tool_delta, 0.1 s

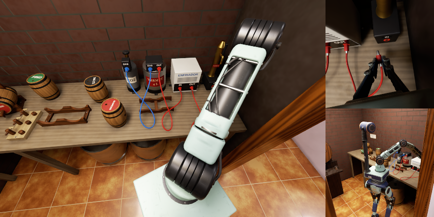R 373 612 655, -11 92 38, 97 1 25, 16. Base. Head -26 52. Camera 700, 0 78 62, 100 0 0

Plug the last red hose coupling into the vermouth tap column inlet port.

R504525528494501514484 B500500500 E501500
